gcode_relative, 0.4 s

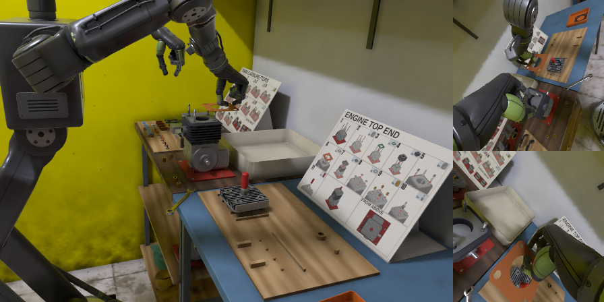R 522 -4 269, 2 -5 -100, 95 30 1, 7, tips 17 30 107, 18 61 108, 6 45 63, -10 43 56, -22 42 51. L 362 134 354, 0 0 -100, -82 57 0, 10, tips 15 -29 124, 16 -65 125, 7 -44 74, -10 -41 66, -22 -39 60. Base. Camera 143 -1098 559, 30 89 -35, 95 -30 4

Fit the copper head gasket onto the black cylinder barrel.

T1 G91 G1 X0.2 Y1.3 Z-0.1 A0.0 B0.0 C0.0 S0.0
T2 G91 G1 X0.2 Y1.5 Z-0.2 A-0.1 B0.0 C0.0 S10.0
M100 (base) -12.6 87.5 2.0
